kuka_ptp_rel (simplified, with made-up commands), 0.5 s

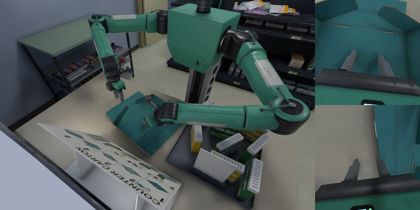R joints 92 40 -101 107 -90 77 -114, 557 -153 30, 1 7 -100, 0 100 7, 42. L joints 81 45 -95 106 -72 47 -44, 547 69 18, -3 -66 -75, -100 5 0, 54. Torso joints 580. Base. Camera 874 440 617, -51 -48 -71, -68 73 -1

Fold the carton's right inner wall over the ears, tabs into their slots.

R: PTP_REL {A1 1.66, A2 -0.85, A3 1.22, A4 0.15, A5 2.88, A6 -0.92, A7 0.32}
R: GRIP(44.0)
L: GRIP(54.3)
